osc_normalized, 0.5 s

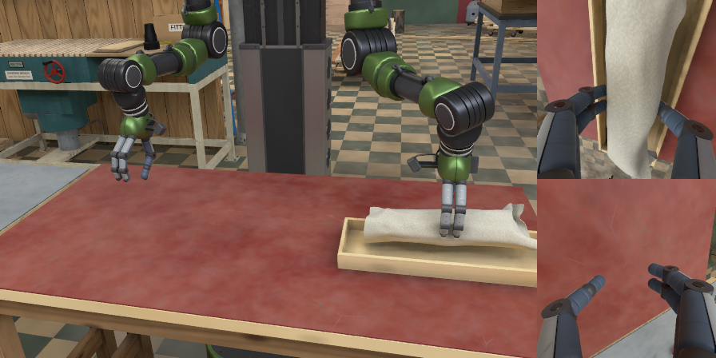R 340 -268 102, 34 -6 -94, 92 -16 35, 59, tips 0 -39 146, 12 38 146, -12 37 147. L 400 447 78, 22 1 -97, -97 -3 -22, 55, tips 0 39 145, 12 -33 147, -12 -32 147. Base. Camera 1288 367 559, -87 -27 -41, -28 96 -5

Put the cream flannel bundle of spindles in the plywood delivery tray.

[0.000, 0.000, 0.000, 0.000, 0.000, 0.000, 0.05, 0.000, 0.000, 0.000, 0.000, 0.000, 0.000, 0.000, 0.000, 0.000, 0.026, -0.050, -0.212, -0.003, 0.168, 0.008, 0.37, 0.000, 0.000, 0.000, 0.000, 0.000, 0.000, 0.000, 0.000, 0.000, 0.000, 0.000, 0.000]
